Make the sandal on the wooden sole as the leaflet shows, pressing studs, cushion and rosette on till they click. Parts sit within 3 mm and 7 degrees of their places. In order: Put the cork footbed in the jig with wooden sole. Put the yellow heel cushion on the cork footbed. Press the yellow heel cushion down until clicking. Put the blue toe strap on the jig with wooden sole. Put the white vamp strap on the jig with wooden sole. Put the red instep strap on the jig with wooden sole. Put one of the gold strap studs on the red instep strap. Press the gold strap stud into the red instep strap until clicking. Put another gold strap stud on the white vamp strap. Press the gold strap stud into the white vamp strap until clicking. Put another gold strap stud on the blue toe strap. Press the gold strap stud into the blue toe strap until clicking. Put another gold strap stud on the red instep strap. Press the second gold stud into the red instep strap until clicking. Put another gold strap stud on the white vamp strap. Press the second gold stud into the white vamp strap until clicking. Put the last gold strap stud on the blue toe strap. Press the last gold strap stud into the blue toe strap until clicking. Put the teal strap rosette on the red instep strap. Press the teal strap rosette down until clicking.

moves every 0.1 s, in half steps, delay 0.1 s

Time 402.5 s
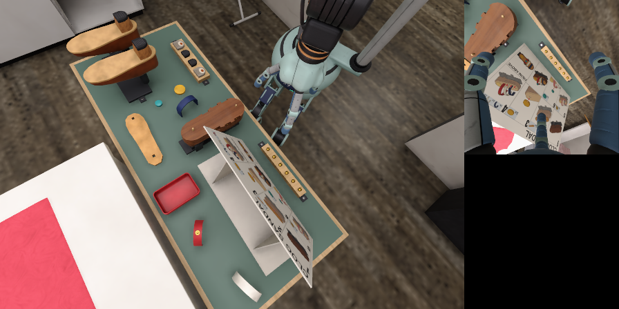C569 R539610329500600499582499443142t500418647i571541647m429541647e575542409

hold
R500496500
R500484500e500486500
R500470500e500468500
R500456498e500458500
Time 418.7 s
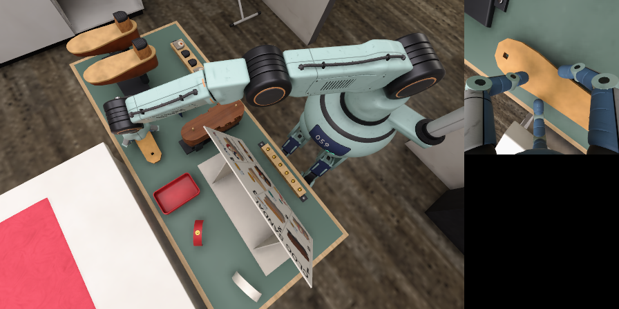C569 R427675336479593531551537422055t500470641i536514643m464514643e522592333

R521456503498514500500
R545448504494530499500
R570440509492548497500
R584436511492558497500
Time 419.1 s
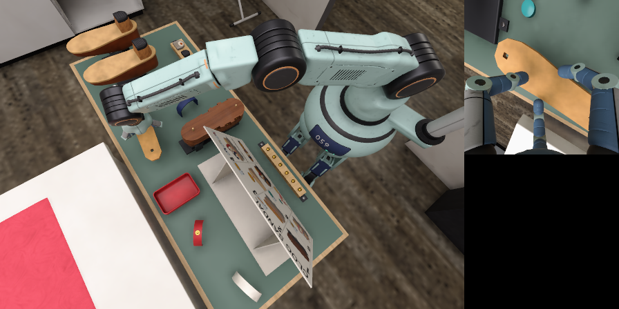C569 R437664337486594531533534412055t500470641i536514643m464514643e526574333

R593434514492564497500
R595436514493566495500
R597442513497566494500
R603456513499568494500
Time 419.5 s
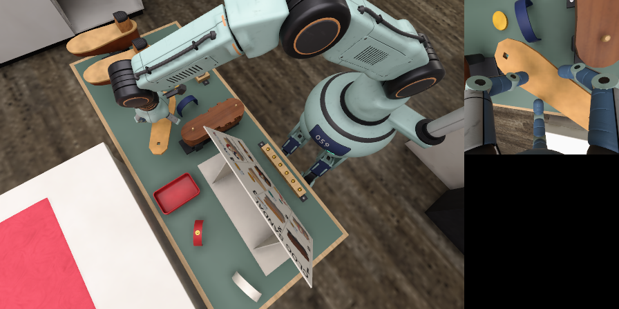C569 R458650340503596529488529405055t500470641i536514643m464514643e534553334

R607470514501568494500
R611486516503568494500
R613496515507568493500
R609502516509564493500
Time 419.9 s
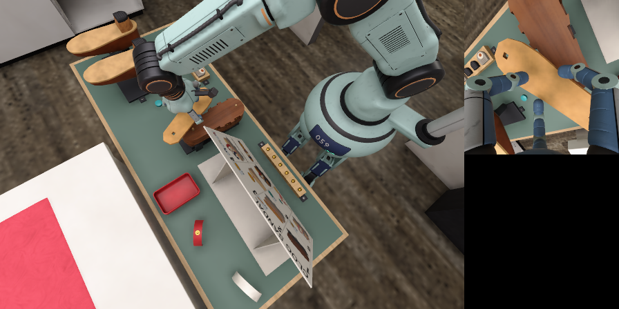C569 R482646343520595525444532423055t500470641i536514643m464514643e543540337

R599506513509558493500
R568516509505540495500
R531526504503520496500
R510520501
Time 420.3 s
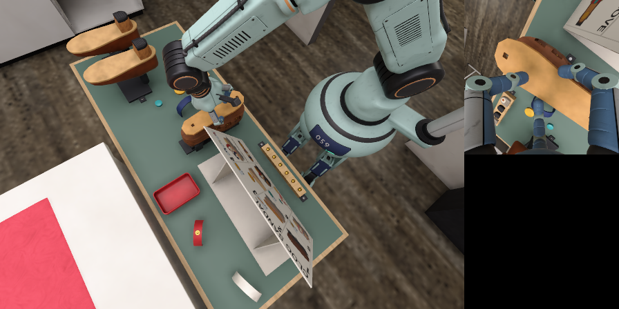C569 R497649345530593522425537445055t500470641i536514643m464514643e546536338

hold
hold
hold
hold
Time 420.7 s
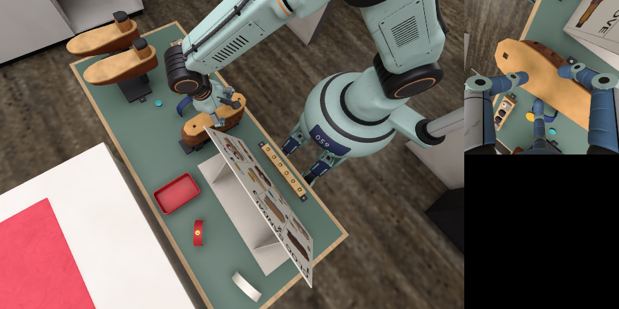C569 R497650345531593522425538446055t500470641i536514643m464514643e546537338

hold
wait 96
R496512503495500509500
R491524505490500513500
R495524505493500509500
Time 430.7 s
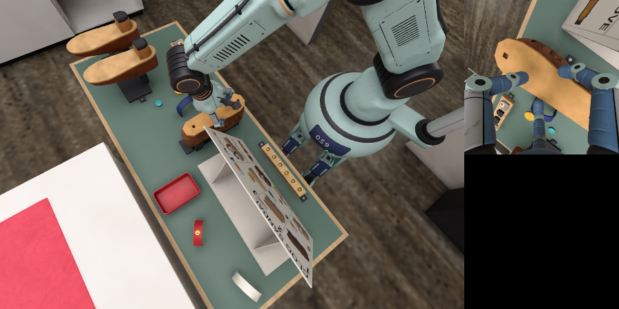C569 R496653346526595519423532444055t500470641i536514643m464514643e546536339

R498522500
R500520498
R500516498
R500508500
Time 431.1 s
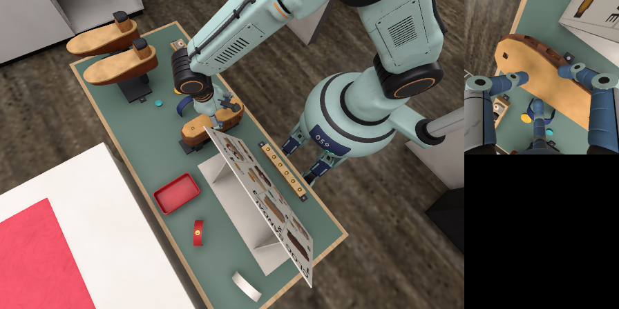C569 R496657346525595518423531444055t500470641i536514643m464514643e544538339

hold
R500500500
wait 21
Ri487496496m513496496
Rt500494502i492499499m508499499
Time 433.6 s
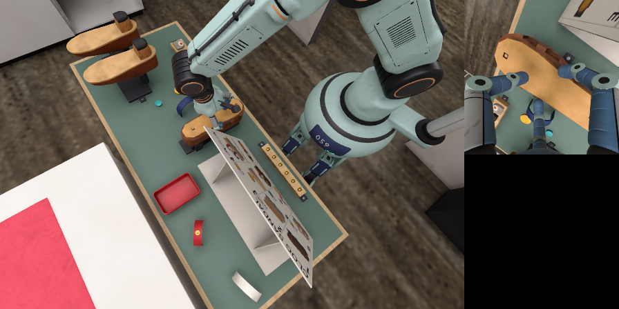C569 R496657346525595518423531444055t500470641i536514643m464514643e544538339

Rt500482505i505507503m495507503
Rt500474505i514515504m486515504
Rt500478503i517514503m483514503
Ri513511501m487511501
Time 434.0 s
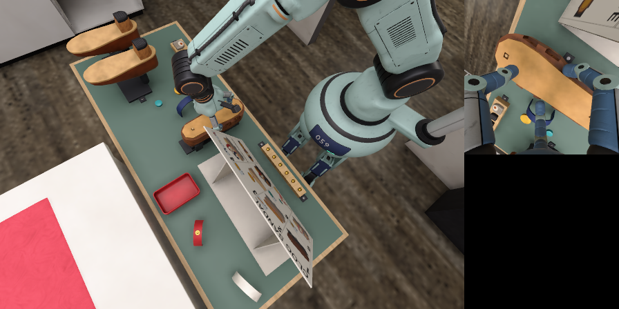C569 R496657346525595518423530444091t500446647i546525647m454525647e544538339

Ri505504500m495504500
hold
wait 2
R497478504498502502500
R489460511498506502500t500508500i495497500m505497500
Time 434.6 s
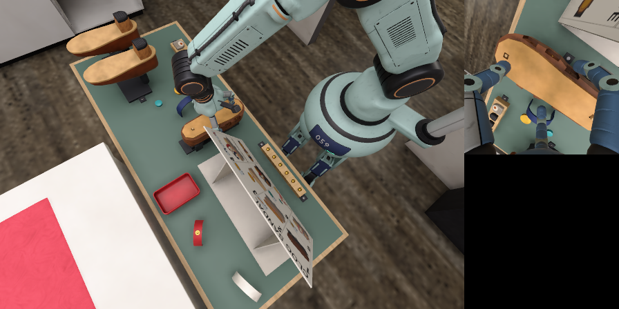C569 R496657346525595518423530444103t500441647i552530647m449529647e545537340

R472462532499516506500t500514500i490494500m510494500
R449478553499528510500i490494500m510494500
R431494572498538512500t500506500i490494498m510494498
R421508585496546517500t500506495i489494493m510494493
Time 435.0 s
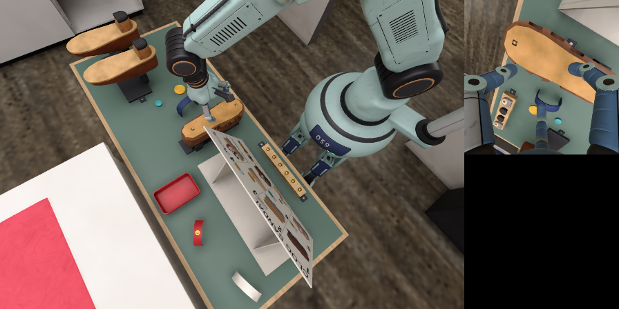C569 R488650354521597513413525457080t500454647i543524647m458524647e543538347

R421524585496548519500t500510491i490494490m510494490
R424540581498548518500t500511488i494497493m508496491
R427558574498548518500t500506493i496498494m504498494
R429570572496548519500i496498495m503499495
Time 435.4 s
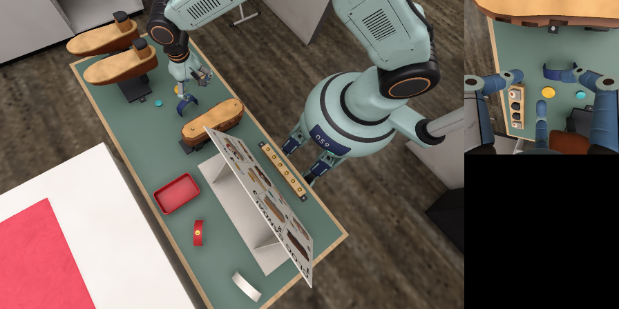C569 R470657372512599505401513491054t500466636i531518637m470517636e535550359

R435574569496546519500m502499497
R443572560498540516500
R465564537499526510500t500501499
R484550516501512506500t500502500i498499499m502499499
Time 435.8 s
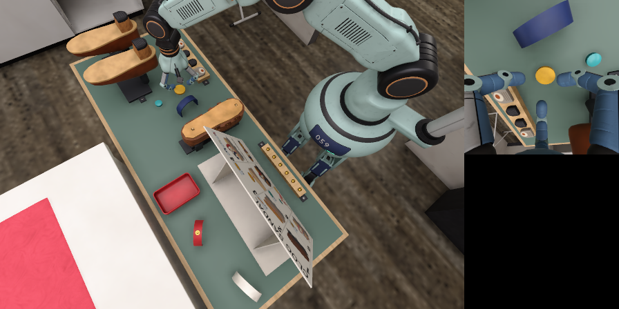C569 R457672386502600500403502522050t500466635i528516633m472516633e528566368

R493528505t500502501i495497498m505497498
R498510500t500501499i501500500m499500500
Rm498501501
Rt500500498i503502501
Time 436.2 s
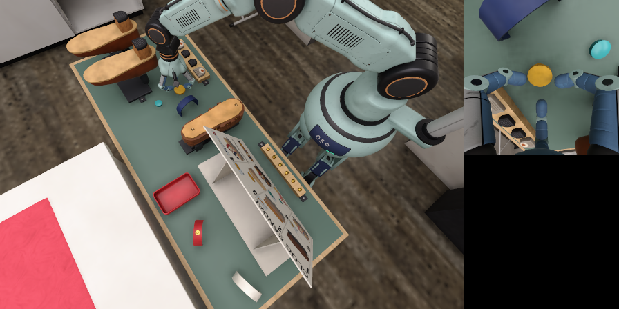C569 R456677387500600500403500526046t500468635i526515632m474515632e527569368

R502504500
R504522499
R506540497
R504542497
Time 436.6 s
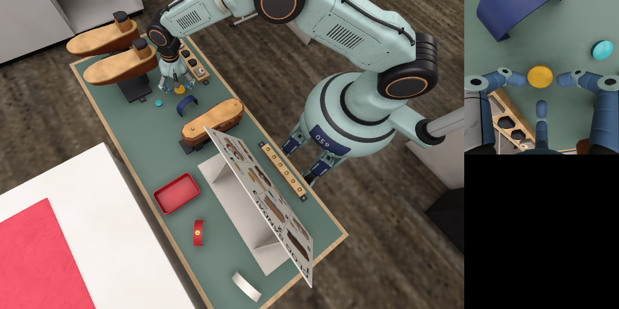C569 R456681387500600500403500525049t500468633i528516633m472516633e527571368

R502532500498500502500
R500516500
R500504500500500500500
hold
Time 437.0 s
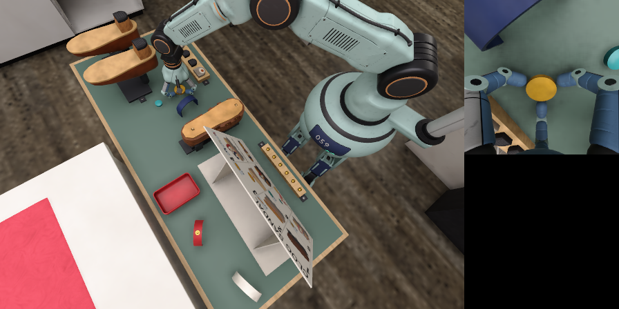C569 R457686387499600500403499525049t500468633i528516633m472516633e526573369

R500502500t500505500i496498500m504498500
hold
Ri496497500m505498500
Rt500507500i496497500m504497500
